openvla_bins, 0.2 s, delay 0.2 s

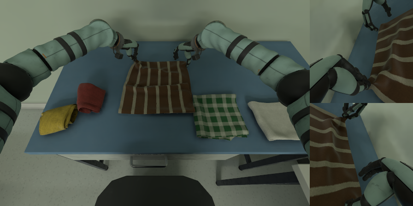R 124 -196 659, 0 51 86, -68 -63 37, 54, tips 12 6 105, 18 72 105, 3 72 106. L -94 -204 649, 5 47 88, -71 64 -30, 0, tips 11 -37 104, 17 -36 103, 3 -40 106. Base. Head 0 48. Camera 1297, 0 -52 -86

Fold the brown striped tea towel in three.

128 128 128 128 128 128 170 128 128 128 128 128 128 128 128 128 128 128 128 128 128 128 0 128 128 128 128 128 128 128 128 128 128 128 128 128 128
